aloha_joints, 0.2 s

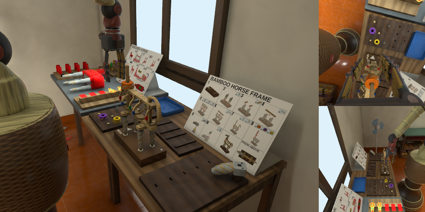R joints -18 -2 36 105 0 42 90, 462 138 1004, -2 -1 -100, 95 30 -2, 60. Torso joints 251. Base. Camera 109 -818 1320, 48 77 -42, 86 -52 2
[-0.309, -0.031, 0.620, 1.841, -0.005, 0.726, 1.578, 0.46, 0.251, 0.000, 0.000, 0.000]

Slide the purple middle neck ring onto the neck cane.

[-0.387, 0.024, 0.671, 1.830, 0.007, 0.619, 1.500, 0.46, 0.251, 0.000, 0.000, 0.000]
